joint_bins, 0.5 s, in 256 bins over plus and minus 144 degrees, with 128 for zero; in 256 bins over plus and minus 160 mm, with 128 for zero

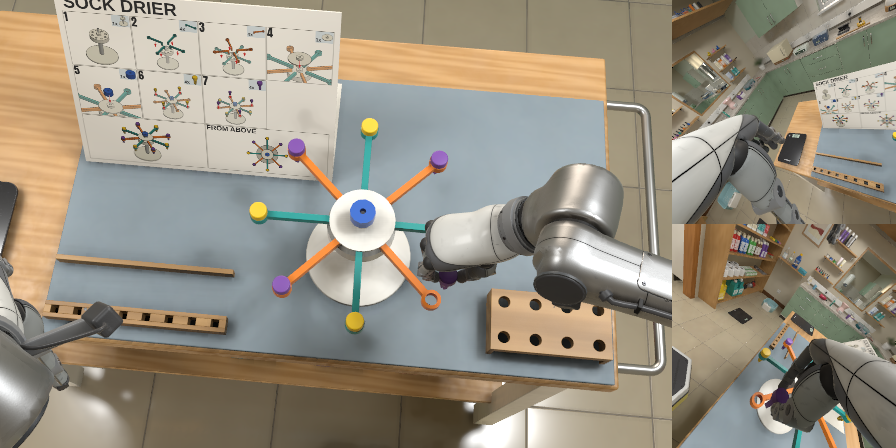R joints -48 84 42 135 102 -52 -23, 372 -453 248, 0 0 -100, 69 73 0, 10, tips 15 32 134, 18 66 135, 7 49 68, -11 47 60. L joints 107 38 -65 96 -104 96 -101, 559 -48 483, 0 0 -100, -100 0 0, 104, tips 9 10 133, 25 -112 135, 6 -113 135, -11 -113 131. Torso joints 848. Base. Camera 258 -165 1165, 27 -23 -94, -64 -77 1

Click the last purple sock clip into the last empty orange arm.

128 129 124 129 125 131 129 0 128 128 128 128 128 128 128 128 128 128 128 128 128 128 128 128 128 128 128 255 128 128 128 128 128 128 128 128 128 128 128 128 131 128 128 128
